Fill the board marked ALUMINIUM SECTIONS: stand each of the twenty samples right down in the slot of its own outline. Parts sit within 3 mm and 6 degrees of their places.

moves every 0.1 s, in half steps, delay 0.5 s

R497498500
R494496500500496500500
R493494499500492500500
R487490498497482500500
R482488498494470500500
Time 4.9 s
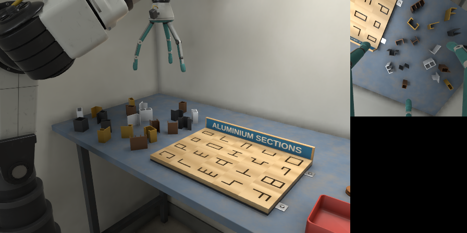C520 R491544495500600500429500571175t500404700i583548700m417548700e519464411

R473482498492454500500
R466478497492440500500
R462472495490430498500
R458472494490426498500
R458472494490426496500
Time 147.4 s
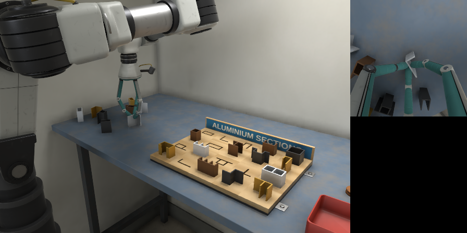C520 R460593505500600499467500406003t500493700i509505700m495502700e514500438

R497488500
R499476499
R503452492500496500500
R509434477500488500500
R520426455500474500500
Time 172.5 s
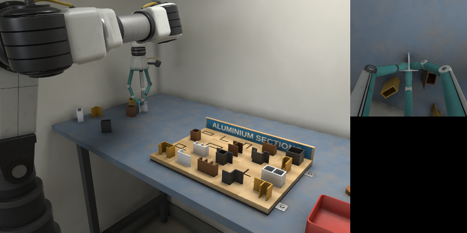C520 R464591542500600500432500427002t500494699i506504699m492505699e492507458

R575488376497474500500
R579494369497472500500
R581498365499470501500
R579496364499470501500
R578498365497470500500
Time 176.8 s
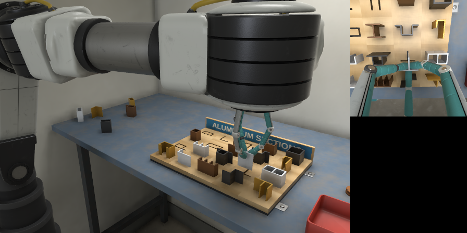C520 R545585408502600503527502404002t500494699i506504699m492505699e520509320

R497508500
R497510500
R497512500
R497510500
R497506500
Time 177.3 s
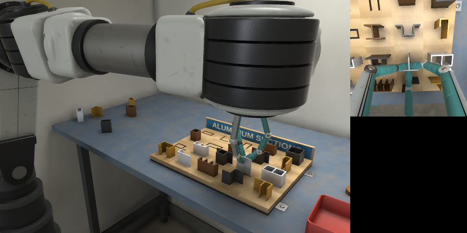C520 R545588409504600505526503404002t500494699i506504699m492505699e519510320

R497504500
hold
hold
hold
Rt500506498i492495496m508496497
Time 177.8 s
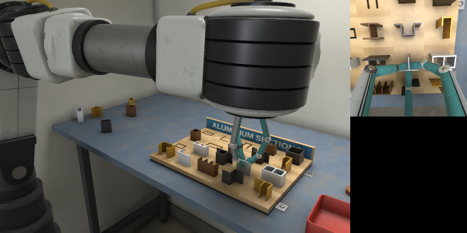C520 R544591409504600504526503404002t500494699i506504699m492505699e519510320

R497500500t500502499i497498499m503499499
Rt500499500i501500500m499500500
Rt500499500i501501500m499500500
Rt500498500i502501500m498501500
R497496500t500498500i502501500m498501500
R496486501t500493500i505503500m495503500
R493474504t500488500i509505500m491505500
R487462515t500489500i509505500m491505500
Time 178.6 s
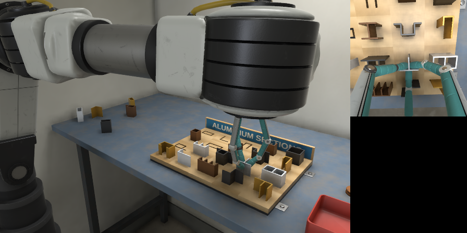C520 R544592409504600505526503404005t500493699i508504700m491505699e519510320

R474456531m495503500e515484519
R458464555500502500500
R441478577t500499500
R424492600
R411496615499502501500e554476612
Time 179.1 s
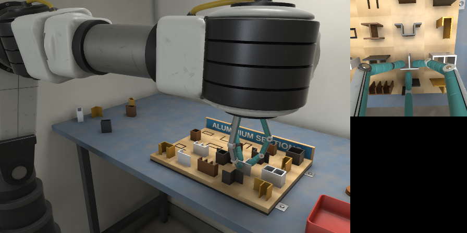C520 R544590409504600505526503404024t500482699i515509700m483510699e519510320

R404498625499504501500e552470631
R401498628499504501500
R400496629
R398498628500502503500
R400498629500504503500e515486656
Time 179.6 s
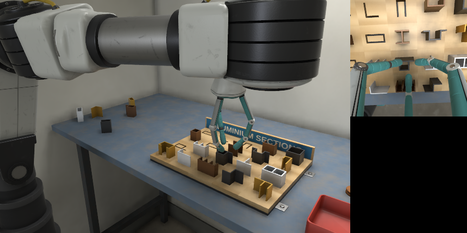C520 R534585424504600504525503403032t500478700i519511700m480512699e526506330

R400498629e503484660
R400498629
R400498629500502500500
R400498629
R400496629500504503500
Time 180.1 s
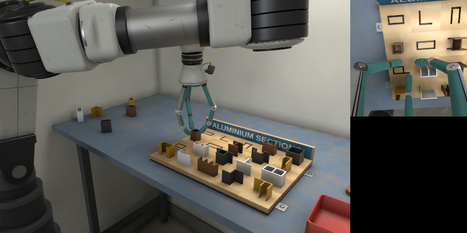C520 R513585452503600503523502403032t500478700i519511700m480512699e536501363

R401496628e445504647
R401498628e438504637
R401498628501502501500e427504634
R401498628500504500500
R403498626
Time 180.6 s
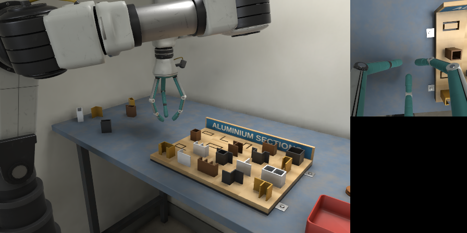C520 R492585481502600501521501402032t500478700i519511700m480512699e534498400

R407498622501502501500
R418498605501502501500
R433498586
R450496560
R467498541
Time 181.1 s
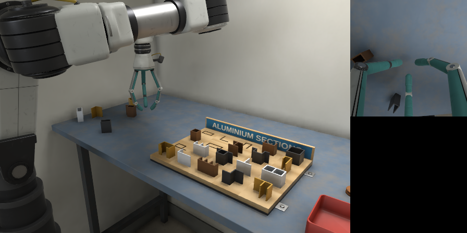C520 R471585509501600500518500402032t500478700i519511700m480512699e519499432

R483498520
hold
hold
R497498500
hold
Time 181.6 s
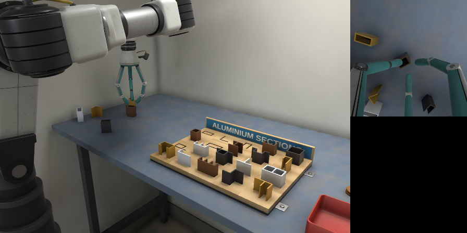C520 R456585529500600500517500401032t500478700i519511700m480512699e501502451

Rt500497500i502501500m498501500
R499502499500502500500
R499508499i502501500
R499518499
R497528500
R497532500
R497534500
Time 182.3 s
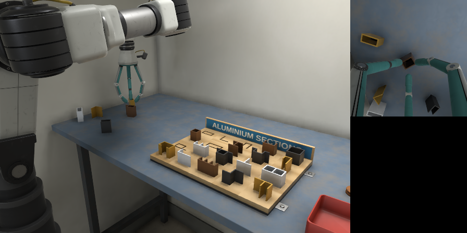C520 R455585531500600500517500401034t500477700i520511700m480512699e498502453

R497526500
R497518500
R497508500
hold
hold
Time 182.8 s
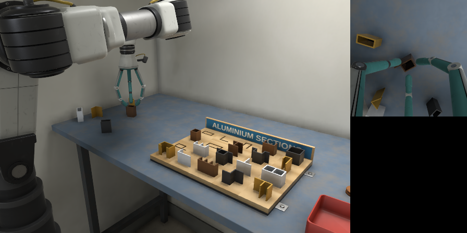C520 R455589531500600500516500401037t500475700i521512700m479513699e498505454

hold
hold
R499498499
hold
R499500499
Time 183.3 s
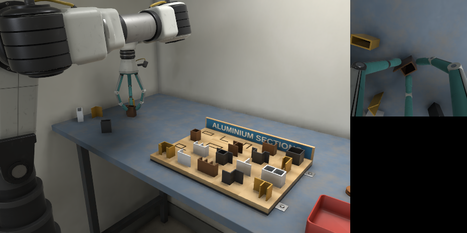C520 R455593531500600500516500401037t500475700i522512700m479513699e498507454

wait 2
Rt500506500i495497500m504498500
Rt500511500m509495500
Rt500505500i495497500
Ri495497500m499500500
Rt500505498i495497498m503497498
Rt500510497i491495497m509494497
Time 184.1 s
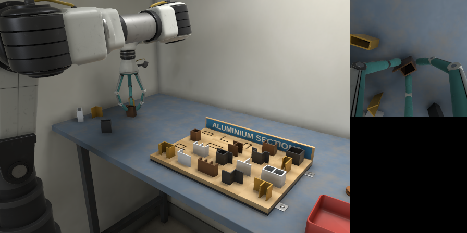C520 R455593531500600500516500401037t500475700i522512700m479513699e499507454

Rt500508498i495498498m509494497
Rt500506498
Rm508493497
Ri496497498
hold
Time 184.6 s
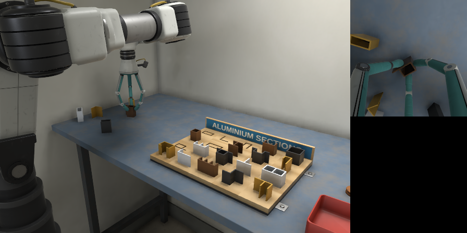C520 R455593531500600500516500401025t500481700i515509700m482511699e499507454

hold
R497488500
R499474499i494497499m508492497
R501450493500494500500t500507499
R509434483500484500500
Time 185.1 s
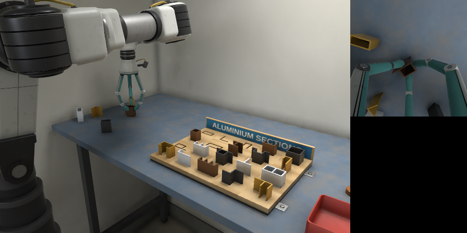C520 R455594531500600500516500401024t500483699i515509699m483511699e499507454

R517428466500468500500t500507498i495497498m509492497
R529436449500452500500i494497498
R542456428497432500500t500508498
R552474413497416500500m510491496
R560490402497404500500
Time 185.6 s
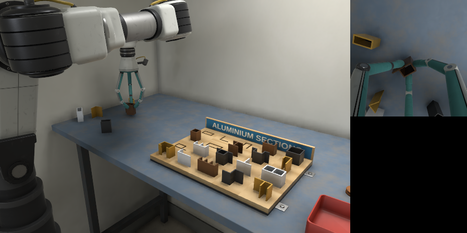C520 R455590530500600500517500401023t500482699i514509699m483510699e499505453

R563496396499400501500
R563498393499396501500t500508497i494496497e574500402
R563498393497396500500
R563498393499396499500i494496498
R563498393499396499500
